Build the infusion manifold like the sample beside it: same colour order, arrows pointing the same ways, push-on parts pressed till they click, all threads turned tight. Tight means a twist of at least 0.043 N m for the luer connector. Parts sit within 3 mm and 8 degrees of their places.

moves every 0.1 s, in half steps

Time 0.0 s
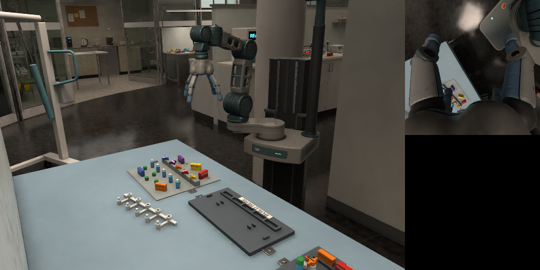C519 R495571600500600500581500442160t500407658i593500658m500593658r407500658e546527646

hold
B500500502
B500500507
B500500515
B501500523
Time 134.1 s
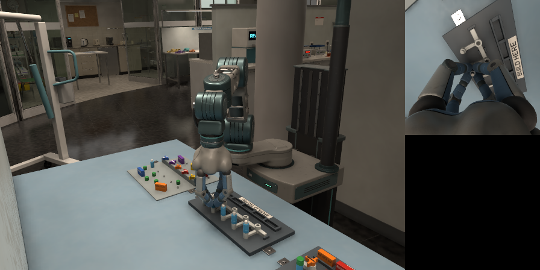C519 R503610440500600500570500428008t500487657i514500658m500514658r486500657e521534508

R499500498500618500500
R499500498500620500500e500500500
R499500498500620500500
R499500498500620500500
R499500498500620500500
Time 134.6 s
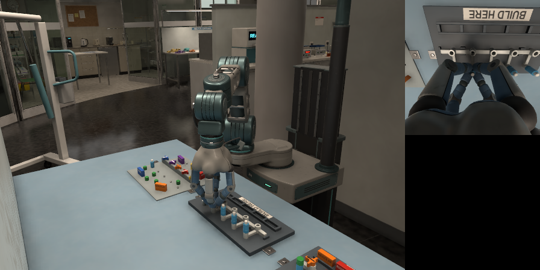C519 R503610440500600500470500405008t500487657i513500657m500514657r487500656e522534508

R499500498500618500500
R499498498500618500500
R499498498501620502500
R499500498501620502500
R499498498498620501500e502498501
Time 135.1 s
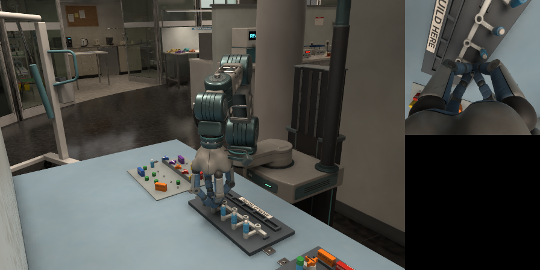C519 R503610440500600501402500481008t500487657i513500657m500514657r487500657e524532507

R499498498498618501500
R498498499500618500500
R498498499500620500500
R499498498500614500500
R499498498500588500500
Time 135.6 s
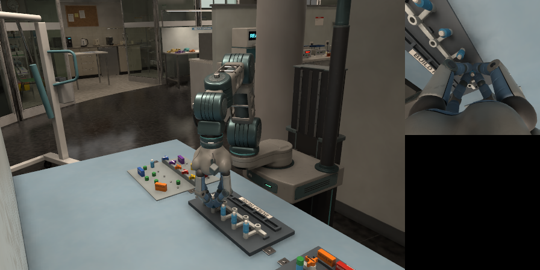C519 R503610439501600500433500574008t500487657i513500657m500514657r486500657e526531506

R500500500501556502500
R500500500501528502500i482500489r518500489
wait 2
Rt500509495i487500493m500485492r515500492
Rt500503499i496500498m500495498r505500498
Rt500499500i501500500m500501500r499500500
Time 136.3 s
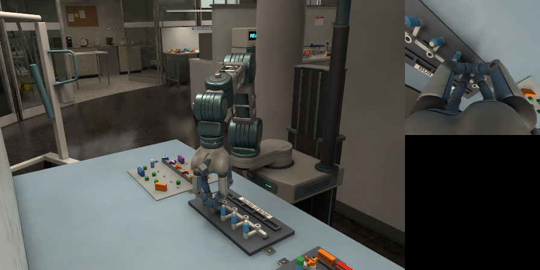C519 R502610439500600500447500585009t500487657i513500657m500515658r484500657e526531506

Rt500497500i503500500m500503500r497500500
Rt500495500i505500500m500505500r495500500
Rt500492500i509500500m500508499r492500500
Rm500506499r496500500
Ri504500500m500503500r498500500
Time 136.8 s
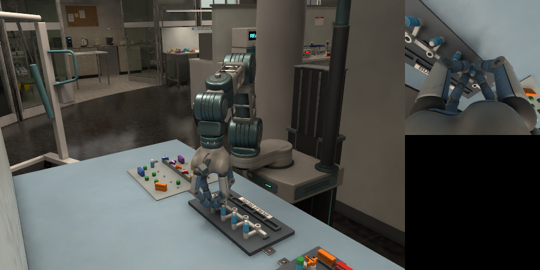C519 R502610440500600500447500585024t500480657i522500657m500523657r478500657e526531506

R500498500t500497501
R500492500t500497501
R500482500t500497501
R500466500
R495452506500494500500t500501500
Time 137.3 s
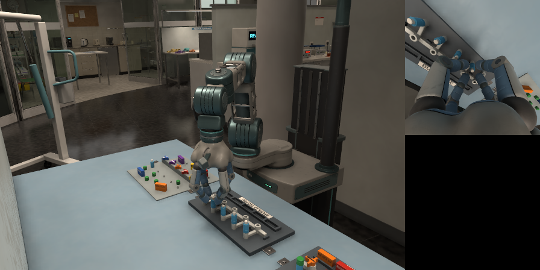C519 R502605440500600500447500585027t500477658i522500657m500523658r478500657e527531506

R478452530500478500500t500501500
R457462559500460500500
R442476583499440498500e475490570
R436488593499426498500e473492575
R436496593500422500500e477494570
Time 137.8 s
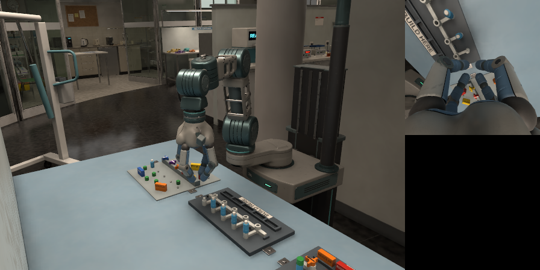C519 R490598457500600499414500551026t500477657i522500657m500523658r478500657e523528520

R441500587500420500500
R445500582502418499500
R445500580502418499500
R448500577500418500500
R448500575500418500500
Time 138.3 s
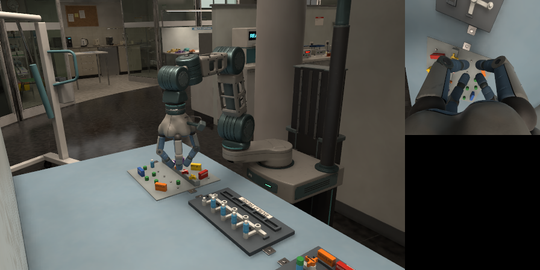C519 R475598478500600499402500480026t500477657i522500657m500523658r478500657e519528535

R448500575500418500500
R446500575500418500500
R445500580501418502500
R444500582501418502500
R439500588500420500500
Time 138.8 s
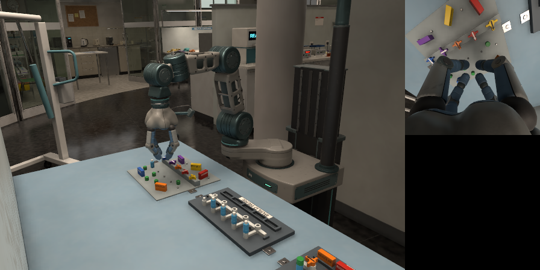C519 R462598497500600499436499424026t500477657i522500657m500523658r478500657e516528546

R436500591502422499500
R438504590502432501500
R447506579501444502500
R459512558500464500500
R472516540500482500500
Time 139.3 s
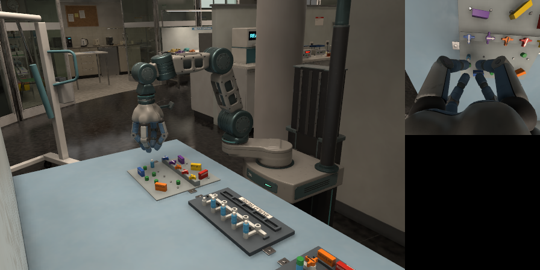C519 R447600519501600500486500401026t500477657i522500657m500523658r478500657e510529553

R487514519
R497510505501498502500
R499506498
R499504498
hold
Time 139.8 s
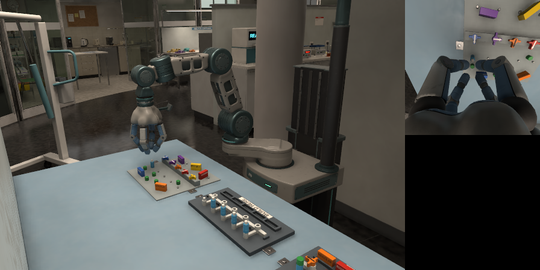C519 R446602520500600500488500401026t500477657i522500657m500523658r478500657e509530554

hold
hold
R505520503
R508540506
R508552506
R503550503
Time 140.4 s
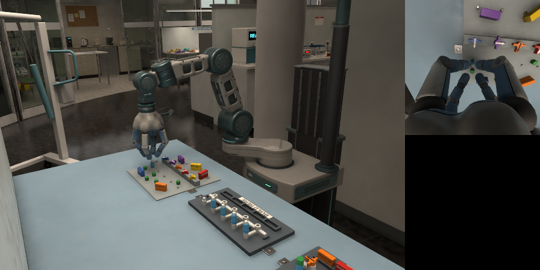C519 R447609521500600500488500401026t500477657i522500657m500523658r478500657e510530555

R501540502
R500530500
R502520499
R500512500t500505500i495500500m500494500r505500500
hold
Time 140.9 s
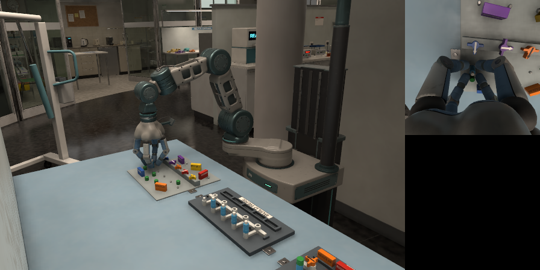C519 R447616521500600500488500401024t500479658i521500657m500522658r478500657e508530554

Rt500505500i495500500m500494500r505500500
Rt500505500i495500500m500494500r505500500
Rt500505500i495500500m500494500r505500500
Rt500505500i495500500m500494500r505500500
Rt500501500i499500500m500498499r501500500
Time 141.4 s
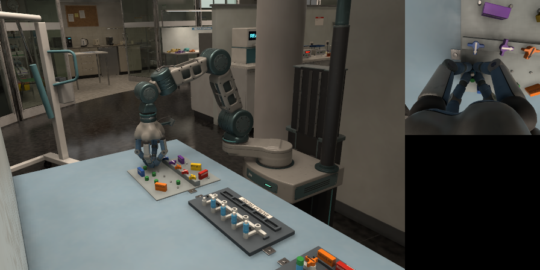C519 R447616521500600500488500401010t500485659i515500658m500514659r485500658e508530554

Rt500506497i492500496m500490495r508500496
Rt500511494i485500491m500483490r515500491
Rt500514492i480500488m500478487r520500488
Rm500479487r519500489
Ri482500489r518500489
hold
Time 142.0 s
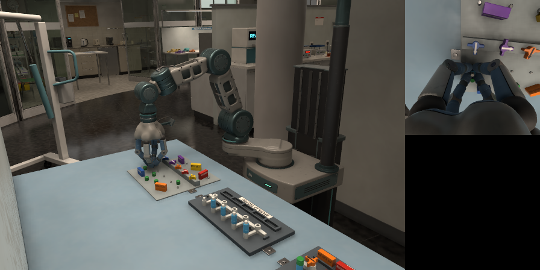C519 R447617521500600500488500401008t500487657i513500657m500513658r487500657e508530554

hold
R499492498
R500482500
R500466500
R501452498500498500500
R510436484500484500500
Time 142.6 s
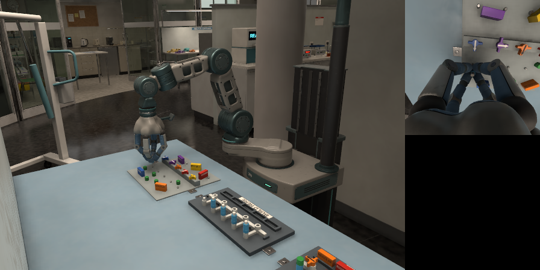C519 R447610521500600500488500401008t500487657i513500657m500513658r487500657e510530555

R523428466500466500500
R542440439500448500500e515496489
R558464415502434499500e513498479
R563484405502426499500
R564494403499422498500
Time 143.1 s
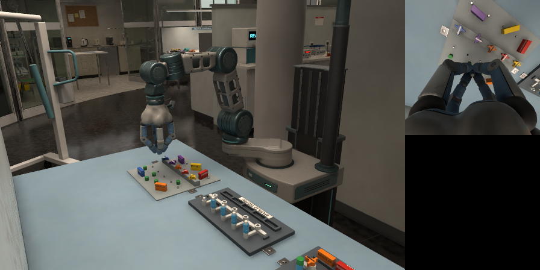C519 R459598505499600500536501407008t500487657i513500657m500513658r487500657e514528551

R562500408499420498500
R559502413500420500500
R557500414500420500500
R557500414498420499500
R559500413499420498500
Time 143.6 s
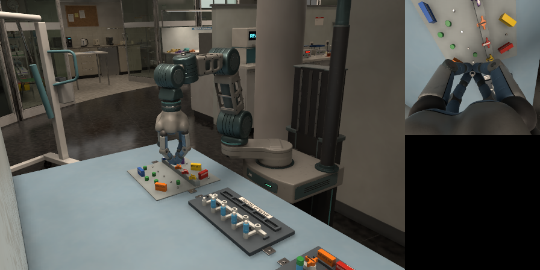C519 R474597481500600500589500454008t500487657i513500657m500513658r487500657e515529540

R562500410500420500500
R565502405500422500500
R566502402498428501500
R560508410498440499500
R554514423498454501500
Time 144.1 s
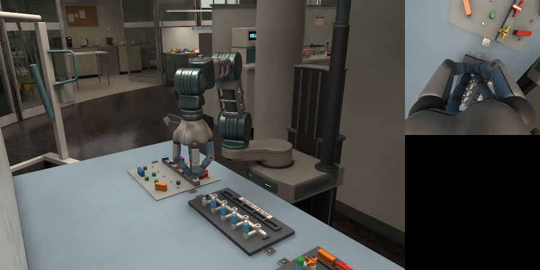C519 R491598457500600500598500519007t500487657i513500657m500513658r487500657e517532524

R536522447500472500500
R520526469500486500500
R507522488
R503512497
R500506500498500501500
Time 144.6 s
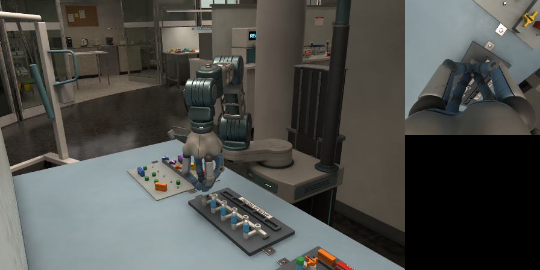C519 R497603449500600501595500532007t500487657i513500657m500513658r487500657e518534517

hold
hold
hold
R500518500
R498532501
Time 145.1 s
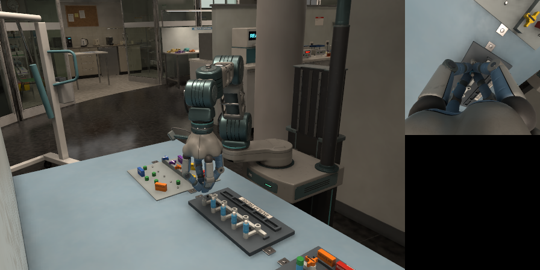C519 R496605449500600500595500532007t500487657i513500657m500513658r487500657e518534518

R498532501
R500518500
R501508502
hold
hold
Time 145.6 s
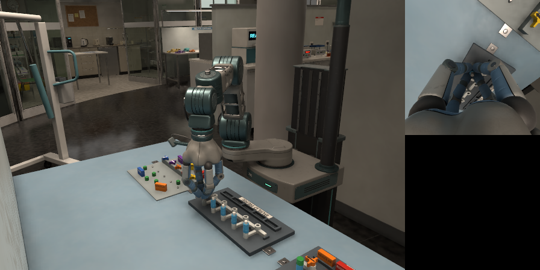C519 R496609449500600500595501532007t500487657i513500657m500513657r487500657e518534517

R500502500
R500496500
R501496502
R499498502
R499504502
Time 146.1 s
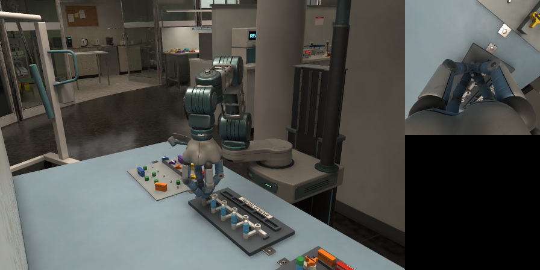C519 R496608449500600500595500532007t500487657i513500657m500513658r487500657e518534518

R500510500
hold
hold
R500502500
R500496500
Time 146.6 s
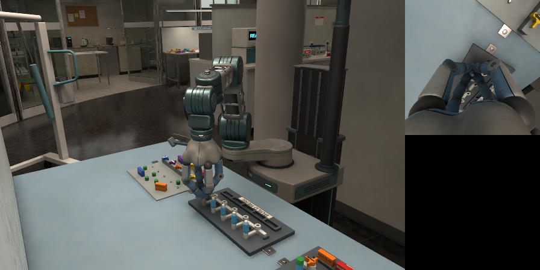C519 R496609449500600500595500532007t500487657i513500657m500513657r487500657e518534518

R499496498
hold
R499504498
R500510500
R500508500r517500491
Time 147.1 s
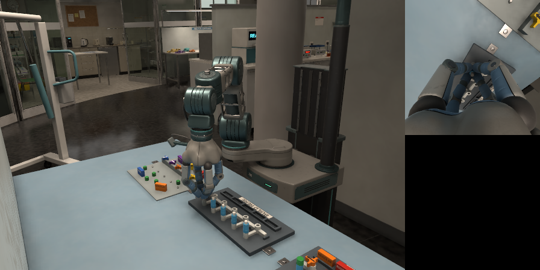C519 R496609449500600500595500532007t500487657i513500657m500513657r487500657e518534517

hold
hold
R500502500
R500496500
hold
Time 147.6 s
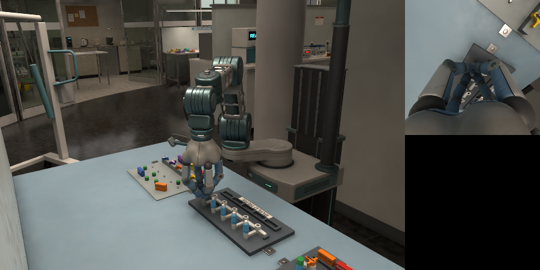C519 R496609449500600500595500532007t500487657i513500657m500513658r487500657e518534517

R501498498
R501504498
R500510500
hold
hold
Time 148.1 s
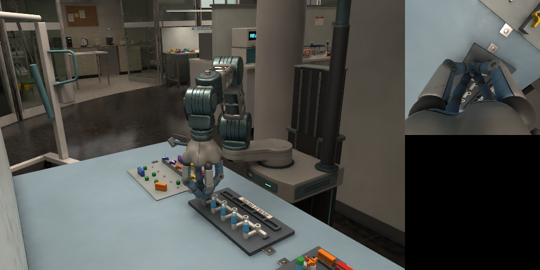C519 R496609449500600499595501532007t500487657i513500657m500513657r487500657e518534517

hold
R500502500
R500496500
R501496502
R502498501
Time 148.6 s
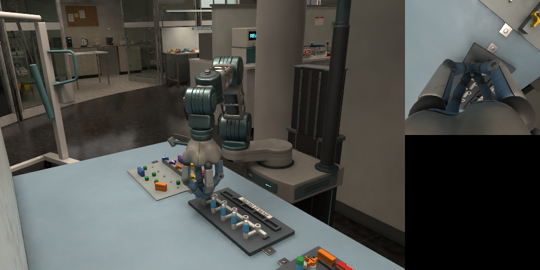C519 R496608449500600500595500532007t500487657i513500657m500513658r487500657e518534517

R502504501
R502510499
R500508500
hold
hold
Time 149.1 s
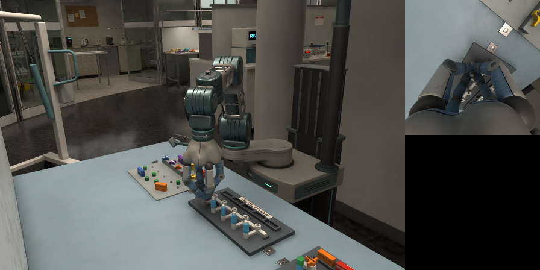C519 R496609449500600500595501532007t500487657i513500657m500513657r487500657e518534517

R500502500
R500496500
R501496502
hold
R501504502
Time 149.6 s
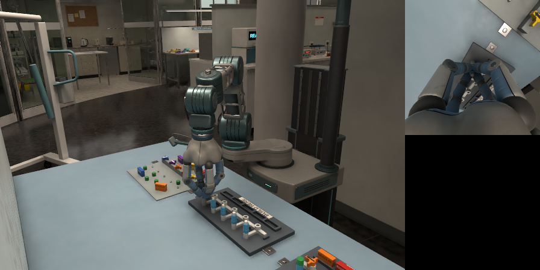C519 R496608449500600500595500532007t500487657i513500657m500513658r487500657e518534517

R500510500
hold
hold
R502502499500514500500
R502502499500536500500
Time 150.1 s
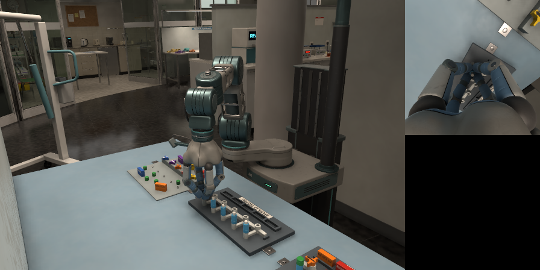C519 R496609449500600500596500529007t500487657i513500657m500513657r487500657e518534517

R500502500500570500500
R500502500500600500500e498504499
R500502500500616500500
R500502500500618500500
R502502499500620500500
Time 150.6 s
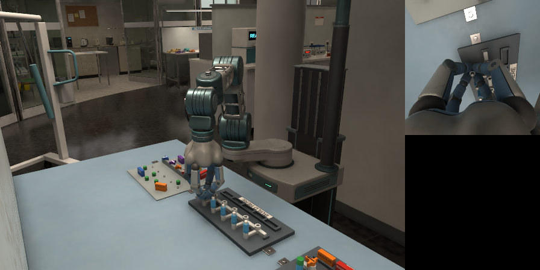C519 R496610449499600500585500447007t500487657i513500657m500513657r487500657e518534517

R502502499499620498500
R502502499499618498500i483500491r518500490
R500502500502618499500
R502502499502620499500
R502502499500620500500
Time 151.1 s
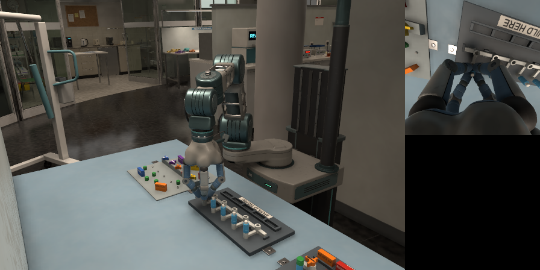C519 R496610449500600500504500400008t500487657i513500657m500513658r487500657e519533517

R502502499500618500500
R502502499500618500500
R502502499500620500500e500500500
R502502499500620500500
R502502499500618500500
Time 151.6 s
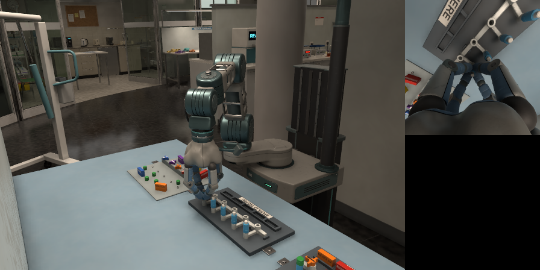C519 R496610449500600500414500449008t500487657i513500657m500513658r487500657e520532516

R502502499500618500500
R502502499500618500500
R502502499500620500500
R502502499500620500500
R502502499500614500500t500510495i487500493m500484492r514500493
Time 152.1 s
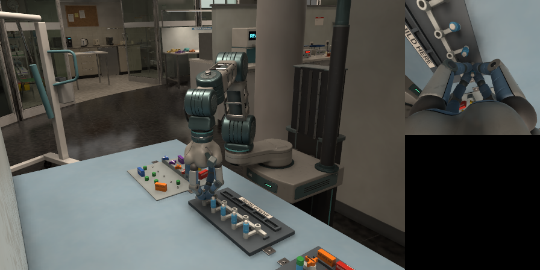C519 R496610449500600500420500560008t500487657i513500657m500513658r487500657e521531515

R502502499500586500500t500503499i495500498m500495498r505500498
R502502499500552500500t500499500i501500500m500501500r499500500
R502504499500510500500t500497500i503500500m500503500r497500500
R502504499500474500500t500495499i505500499m500505499r495500499
R500502500500432500500t500492500i508500500m500508499r492500500
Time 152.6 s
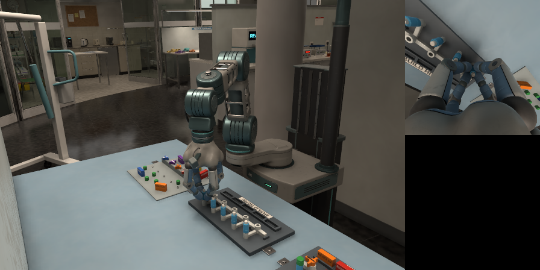C519 R497610449500600500445500583015t500483657i517500657m500517658r484500657e522530515

R498498501500400500500t500494500m500507499r494500500e490506507
R498498501500384500500i503500501m500503500
R498500501500380500500
R502500499499380498500i499500500
R500500500499382498500
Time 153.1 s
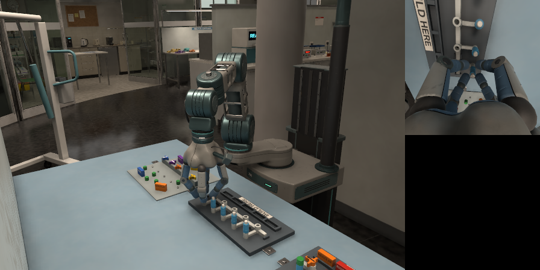C519 R497610449500600500400500499026t500477657i522500658m500522657r478500657e520531516

R498500501500382500500
R500500500500380500500
R502500499500380500500
R502500499500382500500
R500500500500382500500
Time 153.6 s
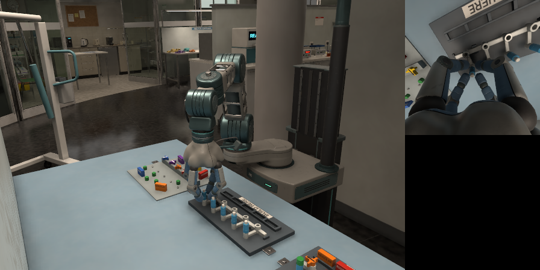C519 R497610449500600500453500412026t500477657i521500657m500522657r478500657e519532516

R498500501500380500500
R500500500500380500500
R500498500500382500500e493510504
R500500500500382500500
R498500501500380500500
